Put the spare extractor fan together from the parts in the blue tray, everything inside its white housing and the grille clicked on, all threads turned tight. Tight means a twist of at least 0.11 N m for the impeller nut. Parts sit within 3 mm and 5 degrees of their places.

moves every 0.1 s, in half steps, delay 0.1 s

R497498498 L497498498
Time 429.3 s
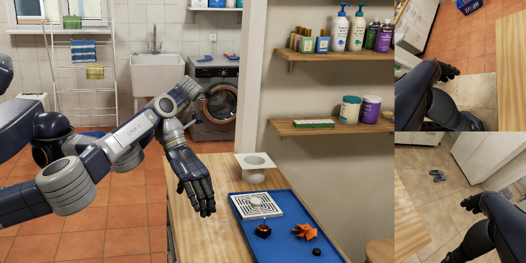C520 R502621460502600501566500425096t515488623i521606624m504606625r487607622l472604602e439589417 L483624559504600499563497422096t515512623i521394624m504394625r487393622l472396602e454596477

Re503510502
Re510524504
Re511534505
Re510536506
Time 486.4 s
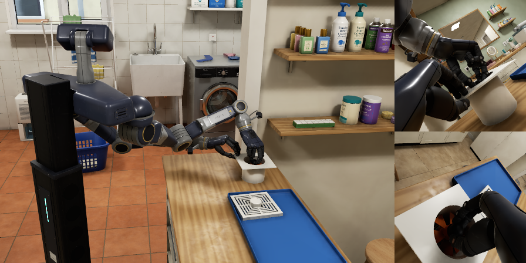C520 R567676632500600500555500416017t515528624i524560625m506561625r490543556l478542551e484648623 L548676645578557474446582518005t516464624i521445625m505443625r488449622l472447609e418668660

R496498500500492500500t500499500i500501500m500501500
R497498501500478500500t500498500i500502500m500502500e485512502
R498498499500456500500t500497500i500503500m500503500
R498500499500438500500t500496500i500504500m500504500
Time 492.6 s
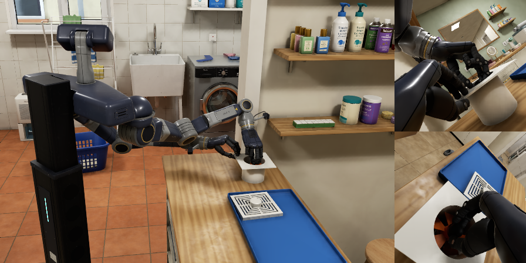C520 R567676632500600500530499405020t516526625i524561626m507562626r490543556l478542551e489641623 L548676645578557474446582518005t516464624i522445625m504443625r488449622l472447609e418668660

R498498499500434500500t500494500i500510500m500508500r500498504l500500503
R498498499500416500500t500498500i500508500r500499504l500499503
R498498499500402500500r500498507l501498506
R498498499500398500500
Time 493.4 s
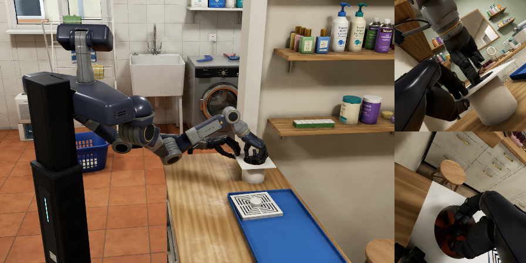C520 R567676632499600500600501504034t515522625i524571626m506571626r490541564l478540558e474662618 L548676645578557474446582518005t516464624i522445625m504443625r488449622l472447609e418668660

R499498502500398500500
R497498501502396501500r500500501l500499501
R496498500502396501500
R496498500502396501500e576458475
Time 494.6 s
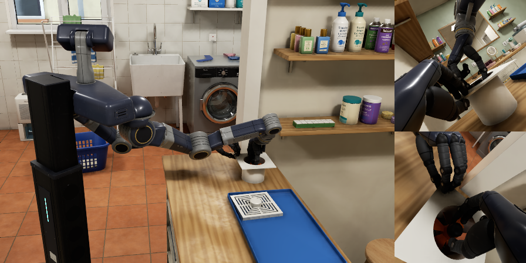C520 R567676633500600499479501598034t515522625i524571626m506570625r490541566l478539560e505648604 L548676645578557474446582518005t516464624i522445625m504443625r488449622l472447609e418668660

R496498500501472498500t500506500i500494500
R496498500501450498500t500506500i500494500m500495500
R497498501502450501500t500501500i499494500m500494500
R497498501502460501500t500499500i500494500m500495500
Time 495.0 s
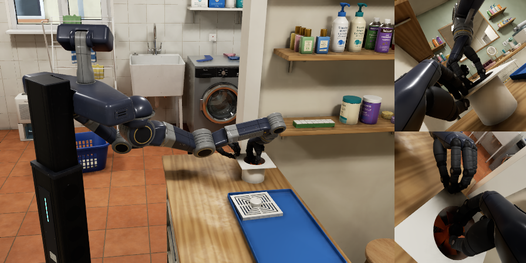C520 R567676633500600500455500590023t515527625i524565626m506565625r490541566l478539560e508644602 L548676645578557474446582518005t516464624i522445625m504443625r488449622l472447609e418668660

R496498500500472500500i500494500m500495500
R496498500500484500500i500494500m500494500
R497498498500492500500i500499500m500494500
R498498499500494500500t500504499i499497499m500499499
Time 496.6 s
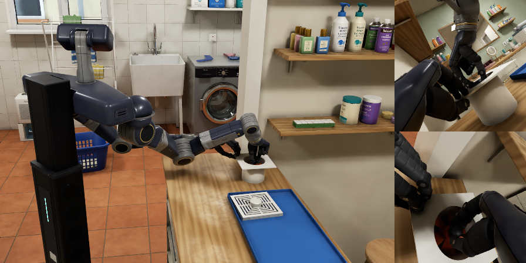C520 R567676633500600501563500578017t514527625i524559626m506558625r490541558l479540552e488659612 L548676645578557474446582518005t516464624i522445625m504443625r488449622l472447609e418668660

R498500499497606501500e441510526
R497500501497604501500r499501499l500501499
R497500501497604501500
R497500501497606501500
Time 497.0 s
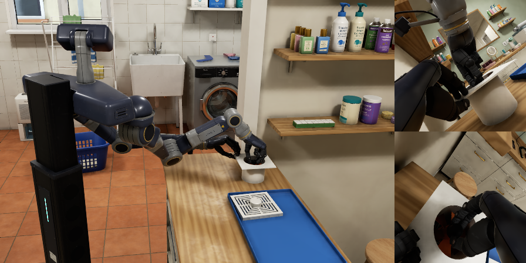C520 R567676632500600501600500508017t514527625i524559626m506558625r490542556l478541551e475662617 L548676645578557474446582518005t516464624i522445625m504443625r488449622l472447609e418668660

R494500501497606501500
R494500501499604502500
R496500502499600502500t505521494r500501500
R496500502497594501500
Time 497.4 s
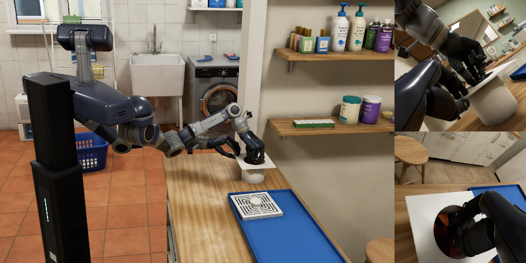C520 R567676632500600501574501433017t514527625i524559626m506558625r490542556l478542551e476655622 L548676645578557475446582518005t516464624i522445625m504443625r488449622l472447609e418668660

R496500500497576501500
R497500501499556502500
R497498501501530503500
hold
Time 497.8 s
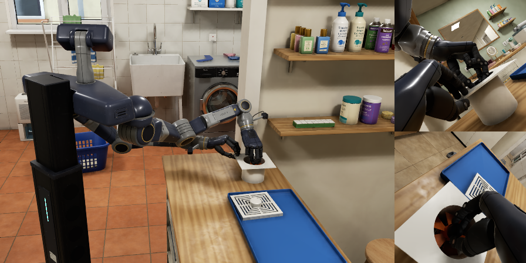C520 R567676632501600500534500406017t514527625i524559626m506558625r490543556l478542551e488642623 L548676645578557475446582518005t516464624i522445625m504443625r488449622l472447609e418668660

Rt505518495i498489496m500493497
Rt504516495i498490496
Rt503513497i498492497m500495498
R497498501500502500500t501505499i499497499m499498499
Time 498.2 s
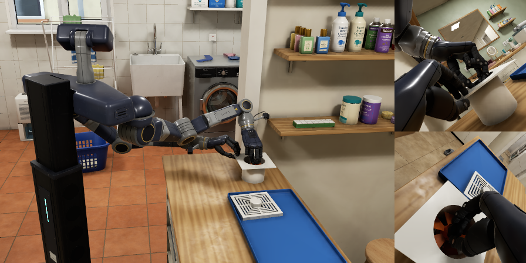C520 R567676632500600500530500405017t515527625i525559626m507558625r490543556l478542551e489640623 L548676645578557475446582518005t516464624i522445625m504443624r488449622l472447609e418668660

Rt499500500i500501500m499501500
R497498501500490500500t500498500i500502500m500502500
R497498501500474500500t500497500i500503500m500503500
R497498501500452500500t500496500i500504500m500504500e460538507
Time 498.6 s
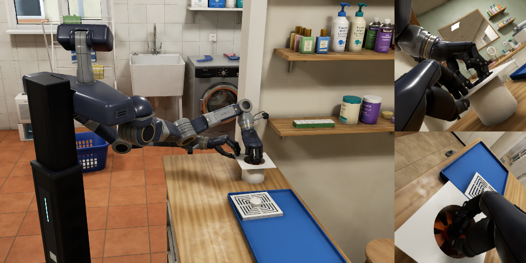C520 R567676632500600500535500406021t515525625i525562626m506560625r490543556l478542551e489641623 L548676645578557474446582518005t516464624i522445625m504443624r488449622l472447609e418668660

R498498499500432500500t500494500i500512500m500511500r500499502l500499504
R498498499500414500500t500498499i499510499m500512499r500498506l500499503
R498498499500402500500t500500499i499505499m500510499r500499504l501498506
R498500499500396500500t500502500m500502500r500499503l500500503
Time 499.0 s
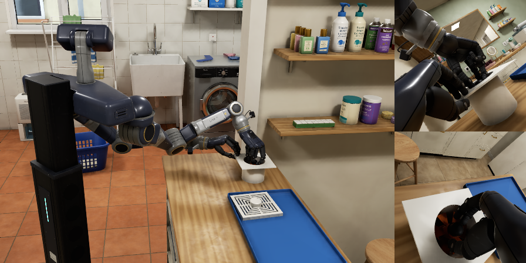C520 R567676633499600500580501440036t515521624i524572626m506572625r490541560l478541554e478652623 L548676645578557474446582518005t516464624i522445625m504443625r488449622l472447609e418668660

R498498499501396498500m500498501r500498503l500500503
R498498499501396498500i500499500r500498504l500500502
R498500499498396499500
R498500499500396500500r500500502e539498484
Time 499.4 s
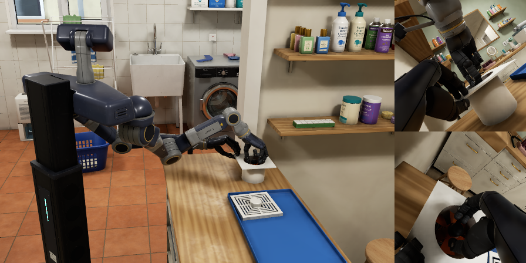C520 R567676633500600501600500506034t515522625i524571625m506572625r490539563l478540557e474662619 L548676645578557474446582518005t516464624i522445625m504443625r488449622l472447609e418668660

R497498501502396501500r500501501l501500501
R497498501500396500500r500501501
R497500501500398500500r500501501
R497498501502408501500l500499501e570462476
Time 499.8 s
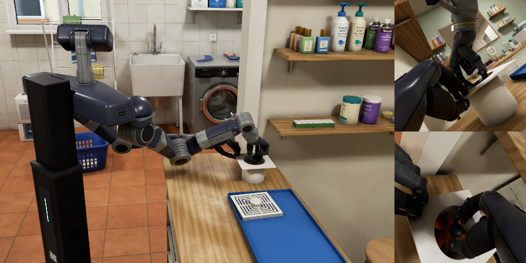C520 R567676633501600499558500582034t515522625i524571625m506571626r490540565l479540559e485660614 L548676645578557475446582518005t516464624i522445625m504443624r488449622l472447609e418668660

R496498500501424503500
R496498500501454503500
hold
hold
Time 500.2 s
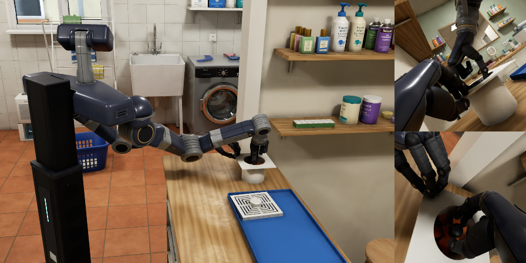C520 R567676633500600500515500599033t515522625i524571625m506570625r490540566l478539560e496654609 L548676645578557475446582518005t516464624i522445625m504443624r488449622l472447609e418668660

hold
R496498500500472500500t500506500i500495500m500495500
R496498500500446500500
R498498499500448500500t500506500i500495500m500495500
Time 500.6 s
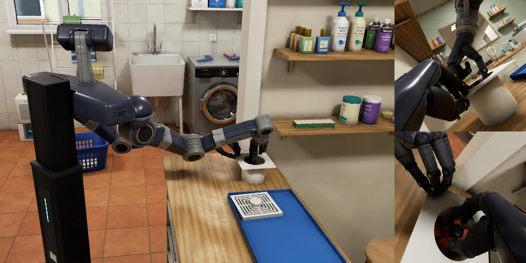C520 R567676633500600500500500600029t515525625i524569625m506568626r490540566l478539560e498652608 L548676645578557474446582518005t516464624i522445625m504443624r488449622l472447609e418668660

R497498501500460500500t500501500i500495500m500495500
R497498501500474500500i500495500m500495500
R496498500500484500500i500495500m500494500
R496498500501490498500i500495500m500499499
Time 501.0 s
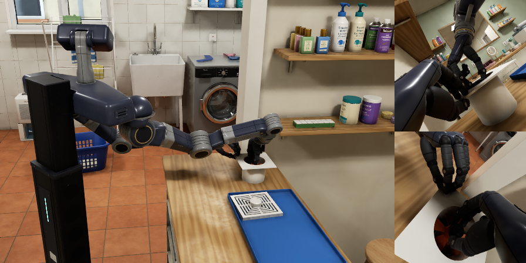C520 R567676633500600500473500596022t516526625i524562625m506562626r490540566l478539560e505647604 L548676645578557475446582518005t516464624i522445625m504443624r488449622l472447609e418668660

R498498499t499501499i500495500
Ri500495500
R498498499500504500500t499507498i499498499m500497499
R497500501500516500500t500514497i499496498m500494498r500500498l500500498
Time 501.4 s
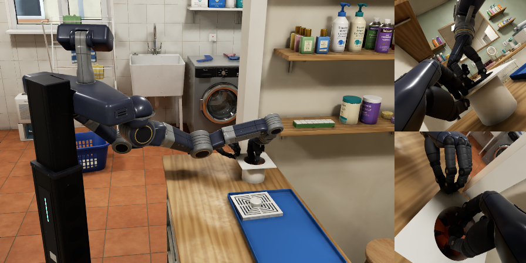C520 R567676633500600500470500595021t516525625i524559626m506562625r490540566l478539560e506646604 L548676645578557474446582518005t516464624i522445625m504443624r488449622l472447609e418668660

R497500501500532500500t501517496i498495497m500492497r500500497l501500497
R497500501500552500500m500493498e465526525
R499500502500572500500t502514497m500492498r500500497l501501497
R498500499500586500500t502514496i499494498m499492497r500500497
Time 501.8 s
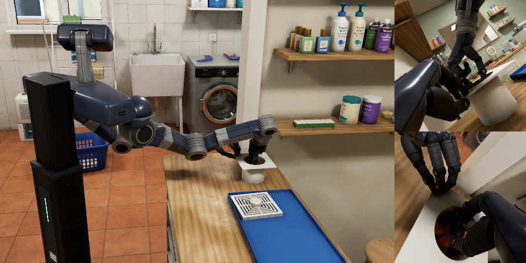C520 R567676633500600500502500600017t515528624i523559625m506562625r490540563l479539557e501651607 L548676645578557475446582518005t516464624i522445625m504443624r488449622l472447609e418668660

R498500499499592502500t502516496i499493498m499491497l501501498
R498500499499594502500t502518495i499492498m499490496r500500497l500500498e432530528
R499500497500594500500t502519495i498492497l500500498
R499500497498594499500m500490496r500501497l500500498
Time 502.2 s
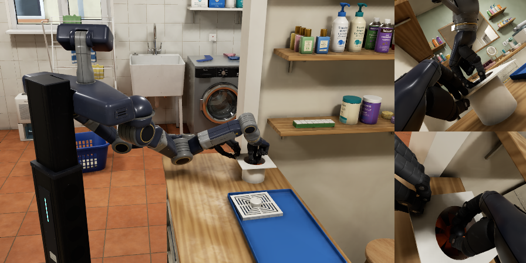C520 R567676633499600501567500574016t516528624i524558625m506561625r490540560l479540554e486659614 L548676645578557474446582518005t516464624i522445625m504443624r488449622l472447609e418668660

R498500499497594501500i498492497l500501498
R497500498499594502500
R497500498500594500500r500501498
R496502500497594501500
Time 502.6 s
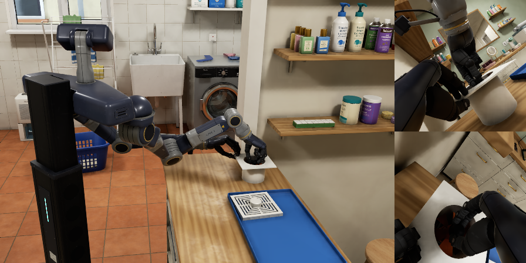C520 R567676632500600501599500511016t516529624i523558625m506562625r490541558l478541552e475662618 L548676645578557474446582518005t516464624i522445625m504443624r488449622l472447609e418668660

R496502500499594502500t501518495l500501499
R497500498500590500500r499501499e515458524
R497500498499584502500
R497500498499570502500
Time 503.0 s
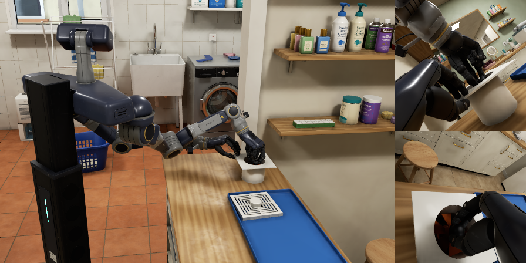C520 R567676632500600501587500451016t516529625i523558625m506562625r490542556l478542551e474656622 L548676645578557474446582518005t516464624i522445625m504443624r488449622l472447609e418668660

R497500498500550500500
R496500500500526500500
hold
R498500499500502500500
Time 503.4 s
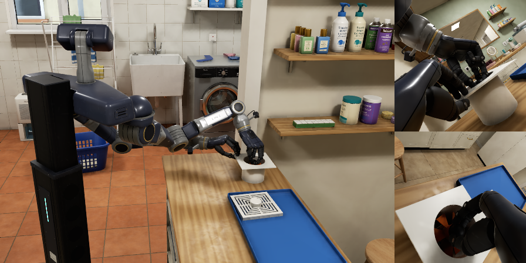C520 R567676632500600500562500421016t516529625i523558625m506561625r490542556l478542551e480649624 L548676645578557475446582518005t516464624i522445625m504443624r488449622l472447609e418668660

R498500499
hold
Rt500514496i499494498m500492497r500501500
Rt500505499i500498499m500497499r500501500
Rt500499500i500501500m500501500r500499500
R497498498500490500500t500498500i500502500m500502500r500499500
R498498499500474500500t500497500i499503500m500503500
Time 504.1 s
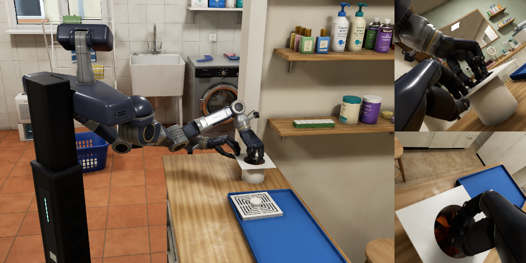C520 R567676632500600500562500421018t516528625i524559625m506562625r490543556l478542551e480649624 L548676645578557474446582518005t516464624i522445625m504443624r488449622l472447609e418668660

R497500501500452500500t500496500i500504500m500504500
R497498501500430500500t499494500i500511500m500508500r500500503l500498504
R497498501502414501500t499497500i500511500m500506500r500499503l500499503
R499498502500402500500i500508500r500499507l501498506e481532485
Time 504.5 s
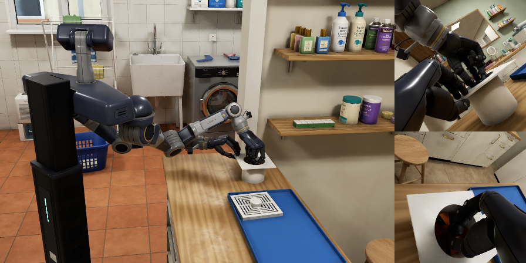C520 R567677632500600500581500441026t516524625i524564625m506566625r490542556l478542551e475656622 L548676645578557474446582518005t516464624i522445625m504443624r488449622l472447609e418668660

R500498500501396498500t499501500i500501500l501500503
R498498499501394498500l500500503
R498498499501396498500r500500502l500500502
R497500501500396500500r500500502
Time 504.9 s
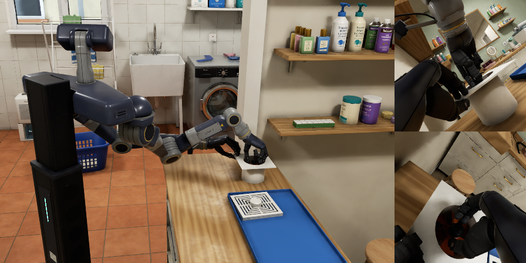C520 R567676633500600500597500523034t515522625i524572625m506571626r490541563l478540557e474661618 L548676645578557474446582518005t516464624i522445625m504443624r488449622l472447609e418668660

R497498501500394500500r500500502e567478481
R497498501500396500500l501500501
R497498501502406501500
R497498498502422501500m501501500
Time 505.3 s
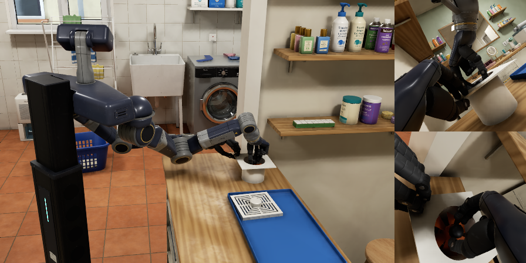C520 R567676633501600499551500586033t515522625i524571625m506570625r490541565l478540558e488658614 L548676645578557475446582518005t516464624i522445625m504443624r488449622l472447609e418668660

R497498498502456501500l500499501
R497498501502486501500
R497498501500498500500
hold
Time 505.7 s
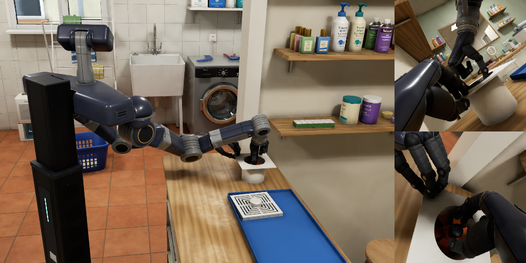C520 R567676633500600501517499599033t515522625i524571625m507570625r490541566l479539560e496654610 L548676645578557475446582518005t516464624i522445625m504443624r488449622l472447609e418668660

R496500500500496500500t500506499i500496500m500496500
R497500501499472502500m500495500
R498498499497450501500t500506500i500495500 Lt500484494m501511495
R498498499500450500500t500499500i500495500m500495500
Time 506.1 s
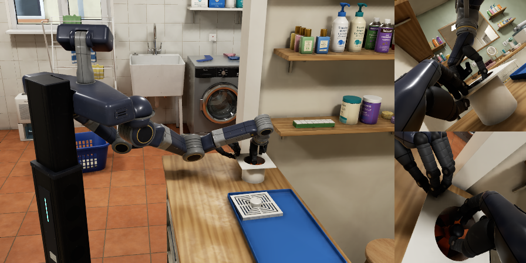C520 R567677633500600500502500600026t515526624i524568625m507567625r490541566l478539560e498653608 L548676645578557474446582518005t516464624i522445625m504443624r488449622l472447609e418668660

R496498500500462500500t500498500m500495500
R496498500500474500500i500495500m500495500e519478493
R497496501500484500500i500495500m500495500
R498498499500490500500i500495500m499500500
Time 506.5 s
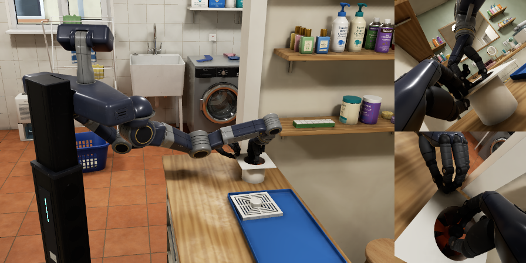C520 R567677633500600499475500597023t515524624i524562625m507562626r490541566l478539560e505647605 L548676645578557475446582518005t516464624i522445625m505443624r488449622l472447609e418668660

R497498498501494498500i500495500
Ri500495500
R498498499500504500500t500504499i499498499m500497499
R498498499500516500500t500509498i499497498m500495498r500500498l500501498
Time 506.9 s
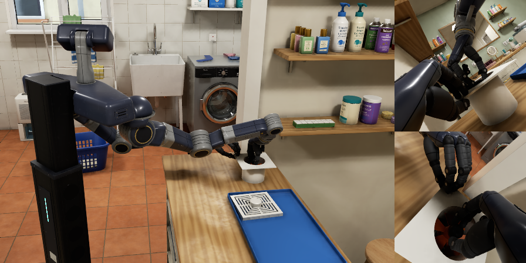C520 R567676633500600500472500596021t515524624i524558626m506562625r490541566l478539560e506646605 L548676645578557475446582518005t516464624i522445625m505443624r488449622l472447609e418668660

R498500499500532500500t500510498m500495498r500500497l501500497
R497500501500554500500t501510498i499496498m500495498l501501497
R497498501500572500500t501511498i499495499m500494498r500500497l501501497
R498498499498584499500t501512497i499494498m500493497r500500497e438536534
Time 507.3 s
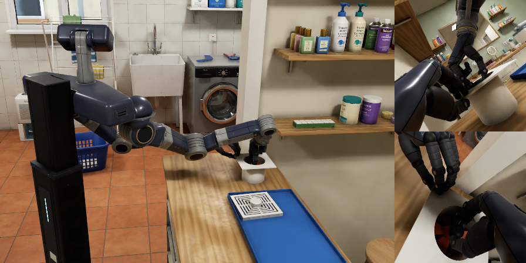C520 R567677633500600500504500600018t515526624i524558625m506561625r490541563l479539557e500651607 L548676645578557475446582518005t516464624i522445625m505443624r488449622l472447609e418668660

R498498499498590499500t502514497m500492497l500500498
R498500499500592500500t502515496i499493497m500491496r500500497l500500498
R498498499500592500500t502517495i498492497m499490496l500500498
R498498499498592499500r500501497l500501498e440516523
